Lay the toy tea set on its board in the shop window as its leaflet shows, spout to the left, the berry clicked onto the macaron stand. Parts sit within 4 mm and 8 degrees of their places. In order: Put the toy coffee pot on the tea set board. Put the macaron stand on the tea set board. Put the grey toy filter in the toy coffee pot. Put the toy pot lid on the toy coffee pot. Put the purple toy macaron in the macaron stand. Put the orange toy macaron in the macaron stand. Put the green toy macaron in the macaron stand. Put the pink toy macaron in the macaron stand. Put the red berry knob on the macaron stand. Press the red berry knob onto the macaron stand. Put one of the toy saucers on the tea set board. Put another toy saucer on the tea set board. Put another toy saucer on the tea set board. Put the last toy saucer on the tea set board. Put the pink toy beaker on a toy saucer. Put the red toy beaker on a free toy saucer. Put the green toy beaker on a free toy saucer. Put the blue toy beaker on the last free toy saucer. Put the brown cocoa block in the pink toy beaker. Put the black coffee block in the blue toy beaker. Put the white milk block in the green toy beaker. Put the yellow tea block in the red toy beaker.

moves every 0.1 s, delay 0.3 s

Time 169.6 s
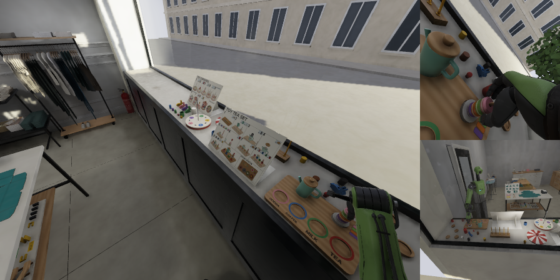C539 R637645312521596482572497569044t515517624i524576625m507577625r490542560e588624237

R500498501
R500492503
R501484507
R503476518500499501500
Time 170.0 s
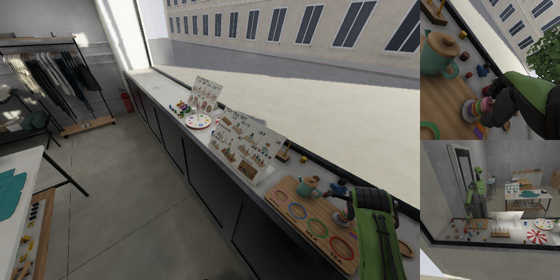C539 R637645312521596482572497569045t515517624i524577625m507577625r490541565e588624237

R506474530501499502500
R509486539505502506500
R510503543508506508500
R510523538509509510500
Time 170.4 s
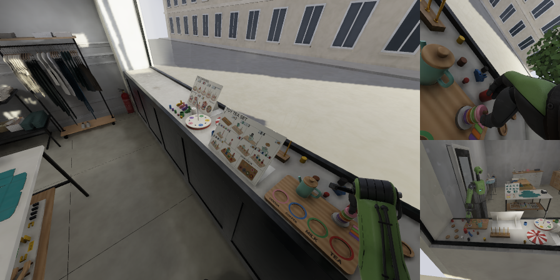C539 R639636319519597483571498570045t515517624i524577625m507577625r490541565e590620247

R508536531510510509500
R506539523509509508500
R504535518508507506500
R503526514
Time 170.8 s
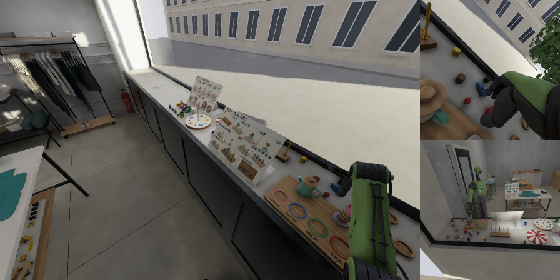C539 R642641333507599491578500563046t515517624i524577625m507577625r490541565e589615257

R502519509502500501500
R502509505
R501504502501499499500
hold
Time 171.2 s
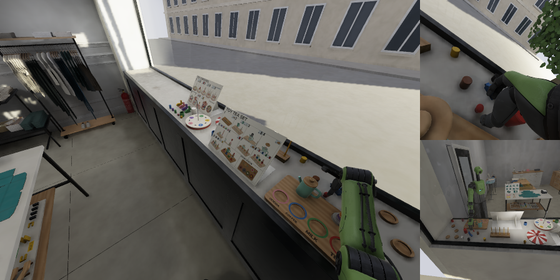C539 R643654341499600499582501557046t515517624i524577625m507577625r490541565e586613263

hold
hold
hold
R500507500t500505500i500496500m500495500
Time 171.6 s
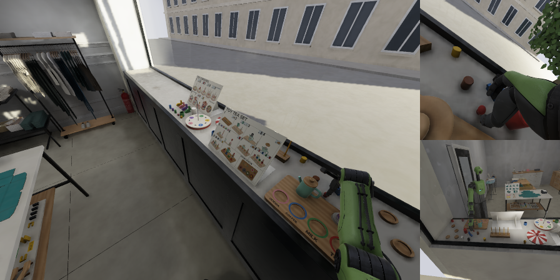C539 R643656342500600500582500558046t515517624i524577625m507577625r490541565e586613264

R500515500499499500500
R500520500499498500500t500505500i500496500m500495500
R500520500i500499500m500499500
R499517500500499500500t500507499i499497500m500497499r500500499
R499512500t500501500i499500500m500499500r500500501
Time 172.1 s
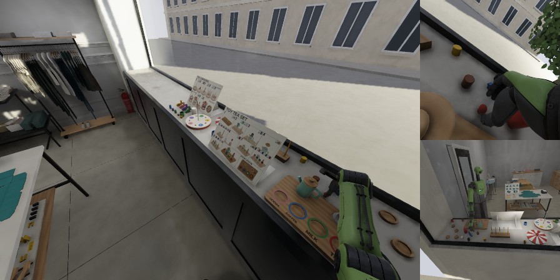C539 R644659342500600500581500558039t515520624i524574625m507574625r490541565e586613264

R500506500t500505499i500498500m500497499r500500499
R500503500t500497501i500500501m500501501r500500501
Rt500497500
hold
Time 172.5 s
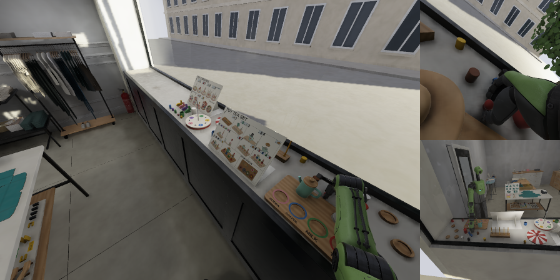C539 R643665342500600499580501560031t515525624i523571625m507571625r490541565e585613264

hold
hold
Rt500504501i500494500m500495500
Ri500493500
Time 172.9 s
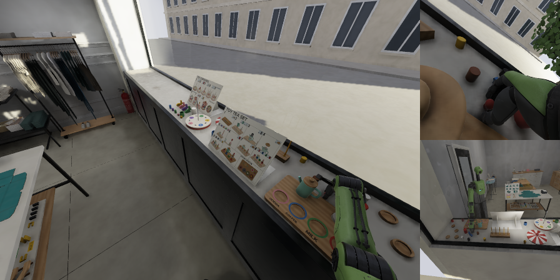C539 R644666342500600500580500560034t515522624i523571626m507571626r490541566e585613264

Rt500505500i500493499m500494499
Rt500506500i500493500m500494500
Rt500506500i500494500m500495500
Rt500505500i500495500m500495500
Rt500506500i500493500m500495500
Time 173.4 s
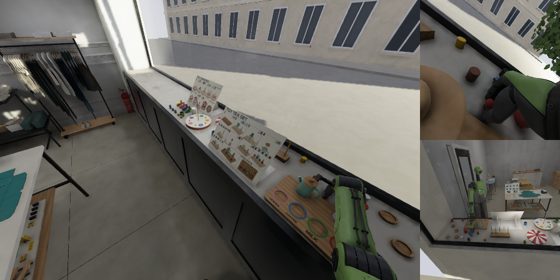C539 R644666342500600500580500560025t515526625i523565626m507567625r490541566e585613264

Rt500506500i500494500m500495500
Rt500501499i500498499m500495500
Rt500504498i500497498m500498499
Rt500509497i499495498m499497498r500500498
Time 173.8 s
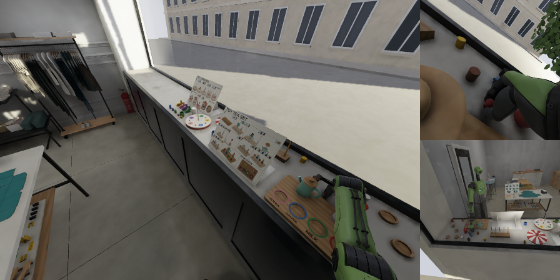C539 R644666342500600500580501560013t515531625i523559626m507560625r490541566e585613264

Rt501514496i499494498m499496497r500500497
R500498500t501514496
R500491500i499494498m500495497r500500497
R500481500501501500500t501512497r500500497
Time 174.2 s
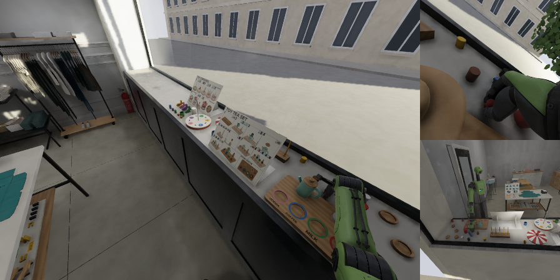C539 R644666342500600500580501560010t515532624i524556625m506558625r490541566e585613264

R499467499501503500500t501511497m500494498
R498457495500504500500r500500497
R497454484500507500500
R494458470500510500500
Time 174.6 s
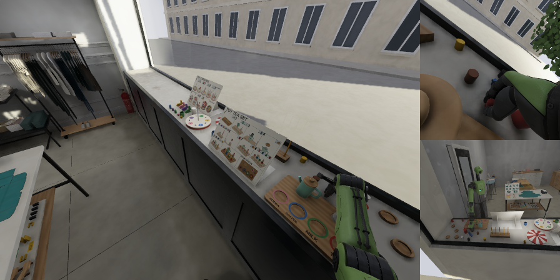C539 R644663342500600500580500559008t515534624i524555625m506559625r490541562e585613264

R492467457500514500500m500494497r500501497
R491475451499516501500
R491481454499515501500
R492485461499514501500r500501499
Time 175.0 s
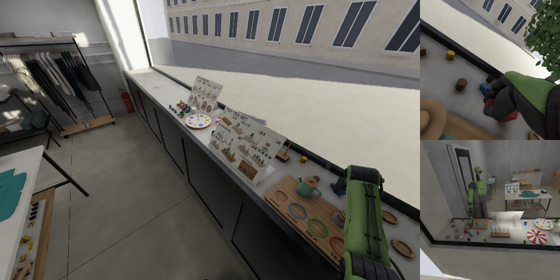C539 R642645335501600501586499551008t515534624i524555625m506559625r490541559e588615258

R494489471499511501500
R496493480499508501500
R498496489499505500500
R500498495
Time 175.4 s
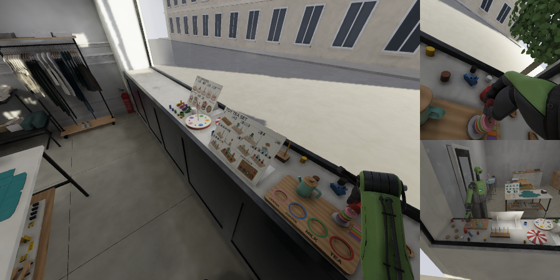C539 R639636317501600501595499532008t515534624i524555625m506559625r490542556e591619246

hold
hold
R499500500500500500500
hold
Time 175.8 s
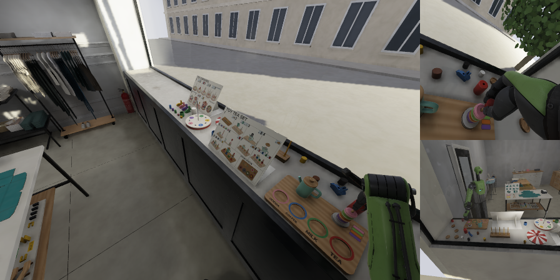C539 R638634312500600500597500524008t515534624i524555625m506559625r490543556e592619242

R499501500
R500506501
R500511501500499500500
R499512501
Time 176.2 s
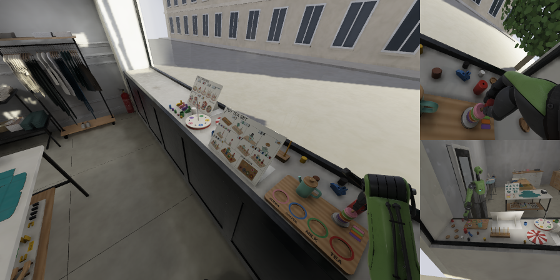C539 R637634311500600500597500524008t515534624i524555625m506559625r490543556e592619242

R499510500500499500500
R500508500500499500500
R500508500
hold
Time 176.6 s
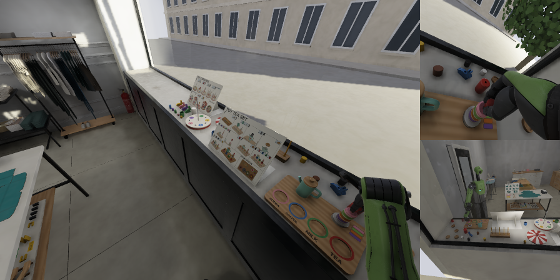C539 R637638312500600500597500525008t515534624i524555625m506559625r490543556e592621241

R500502500
hold
hold
hold
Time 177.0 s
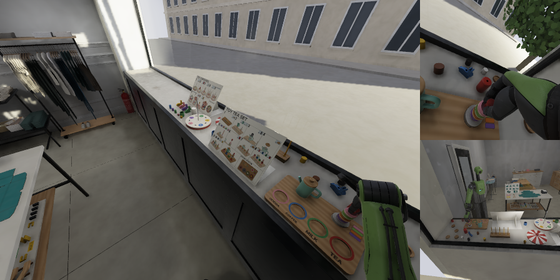C539 R637640312500600500597500526008t515534624i524555625m506559625r490543556e591621240

Rt502511496m500493497r500501500
R500501500
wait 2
Rt501509498i498496499m499495498
Rt500503499i499499499m500498499
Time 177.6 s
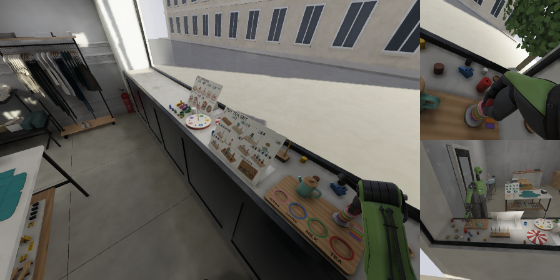C539 R637640312500600500597500526008t516534624i524555625m507558625r490543556e591621240

Rt500499500i500501500m500501500
Rt500498500i501502500m501502500
Rt500497500i500503500m500504500
Rt500496500i500504500m500504500
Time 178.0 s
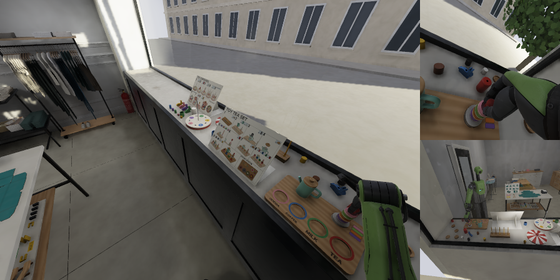C539 R637640312500600500597500526009t516533624i524556625m506558625r490543556e591621240

Rt500491500i500513500m500510500r500498504
Rt500493500r500497506
Ri500508500r500497507
Rr500499506
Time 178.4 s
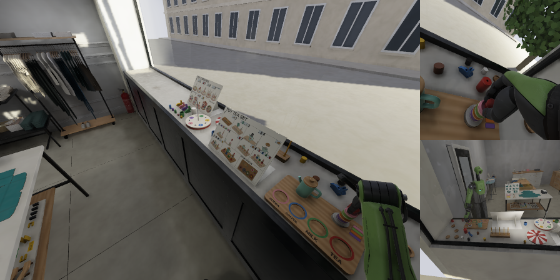C539 R637641312500600500597500526020t516528624i524562625m507564625r490543557e591621240

Rr500500504
hold
Rr500500501
hold
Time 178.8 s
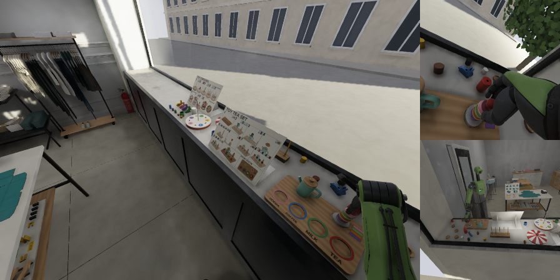C539 R637641312500600500597500526032t515523624i524570626m507570625r490540565e591622240

R500498500
R500490500
R500482500500501500500
R500479500500502500500
R500481500
R500488500
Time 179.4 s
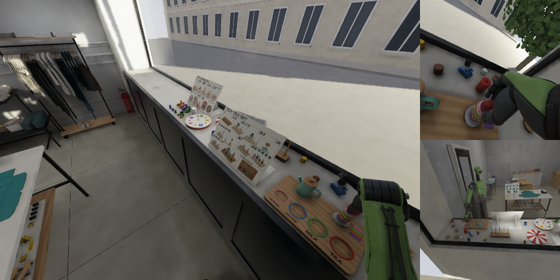C539 R637638312500600500597500526032t515523624i524570626m507570625r490540566e591621241

R499495500
hold
hold
Rt500504500i499495500m499497500
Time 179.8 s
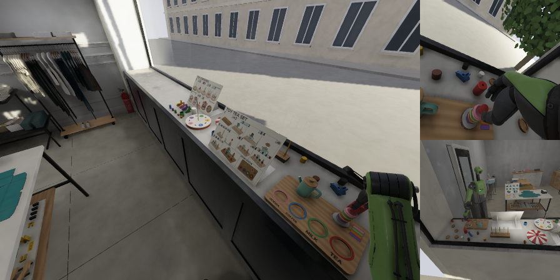C539 R637632312500600500597500524032t515523624i524570626m507570625r490540566e593619243

Rt500505500i499494500m499496500
Ri500494500m500496500
Rt499504500i500494500m500496500
R500500500t499504500i500494500m500496500
Ri500494500m500496500
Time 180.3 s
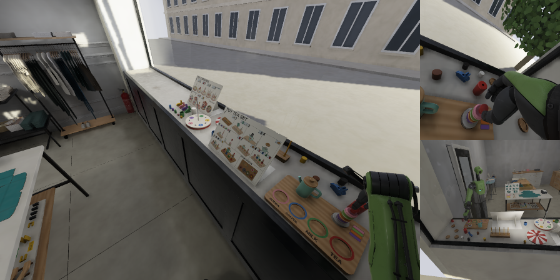C539 R637632312500600500597500524026t516526624i524566626m506568625r490540566e593619243

Rt500504500i500494500m500496500
Rt500504500i500494499m500496500
Rt500504500i500494499m500496500
Rt500504500i500495500m500496500
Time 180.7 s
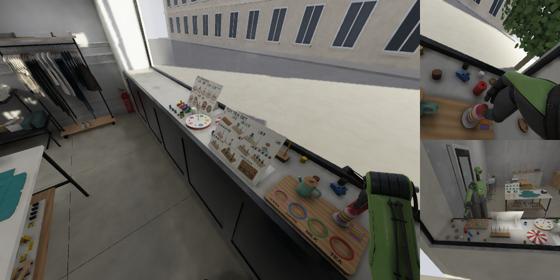C539 R637632312500600500597500524016t515531624i524559626m506563625r490540566e593619243

Rt500504500m500496500
Rt500504500m500496500
Rt500505500m500496500
Rt500505500m500495500
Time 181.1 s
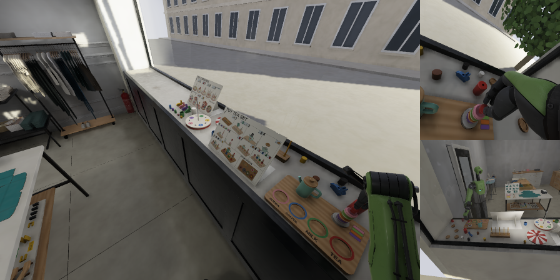C539 R637632312500600500597500524005t515535624i524552625m506559625r490540566e593619243

R500500500t500505500m500495500
R500502500t500504498i499498499m500498499
R500504499t501509497i499495498m500497498r500500498
R500505499r500500497
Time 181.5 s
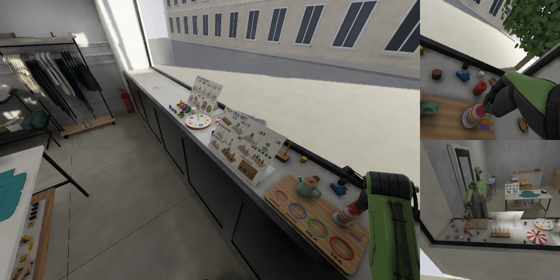C539 R637632312500600500597500524000t515540625i524551626m506553625r490540566e593619243

R500505499t501504499i499498499m500499500r500500497
R500505500i499498499r500500497
R500506500t501505498i499497499m500498500r500501498
R500508500t501511496i498494498m499496498r500501498
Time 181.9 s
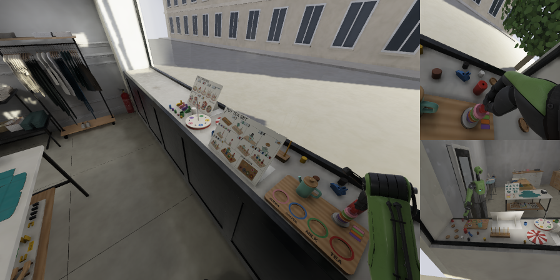C539 R637633311500600500597500524000t515543624i524550625m506551624r490540563e593619243

R500510500t501514495i498493497m499495498r500501497
R500511500
R501512500r500501497
R501513499t501508497i499493498m500498500
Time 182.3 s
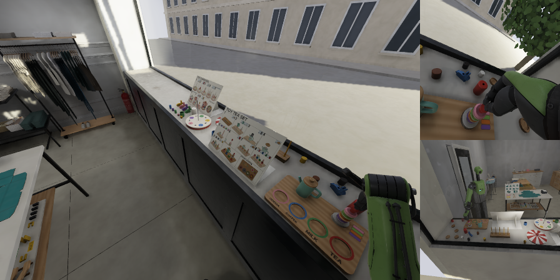C539 R638634312501600501597499524000t515542624i524550625m506550624r490541561e593619243

R502502501500500500500t501506498i499494498m501499500r500501500
R502502501499500501500
R502502501t501505498i498498499r500499502
Rt501507498r500499502
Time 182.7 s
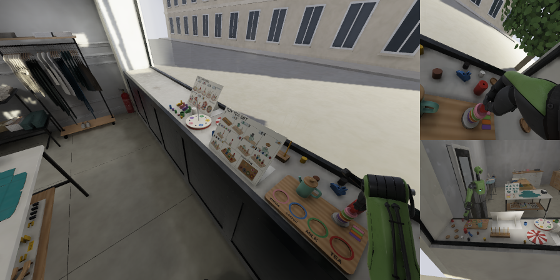C539 R638634312501600501597499525000t515543624i524550625m505550624r490542557e593620243

Rr500499502
Rt502510497i499499499m499498499
R500502500i499498499r500500499
R500498500t502511496
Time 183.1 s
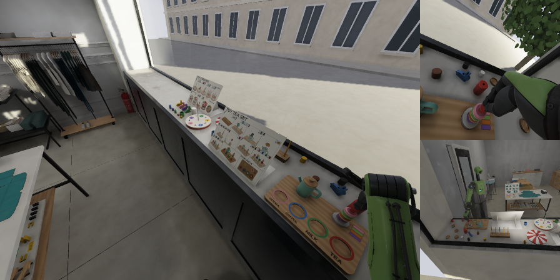C539 R638634312500600500597500524000t514541624i523547625m506550624r490542559e593619243

R499492500t502513495i499496498m500496498r500501498
R499491500500500500500t503514495i499496498r500501498
Rt503514495r500501498
Rr500501498
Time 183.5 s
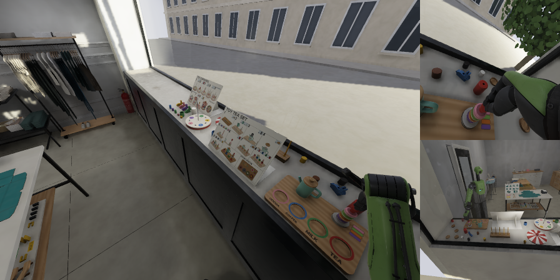C539 R638634312500600500597500524000t514542624i523547625m506550624r490542559e593619243

Rt502512495i499497498m500496498
hold
hold
R504505493500505500500t503514495i499498499
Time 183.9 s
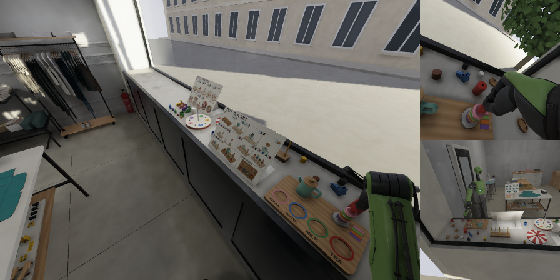C539 R637631311500600500597500524000t514542624i523547625m506550624r490543557e593619243

R508510484500509500500t502505498i500504501m500503500r500499502
R512516476500513500500t501484501i504522503m500516502r500499505
R514518473500515500500t501470501i503533502m501532502r500496507
R516519472500517500500t500464500i501533500m500533501r500498507
R518519473500517500500t500475500i499518499r500499505
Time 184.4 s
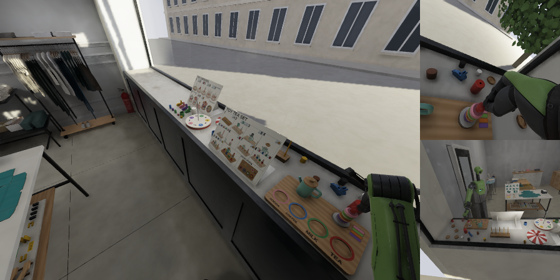C539 R639633308500600500598500518000t514542624i523548625m507551624r490543557e594619241

R524520476500517500500i498512498m499510499
R532520480500516500500t500496500i499506499
R541519485500513500500
R546517489500509500500
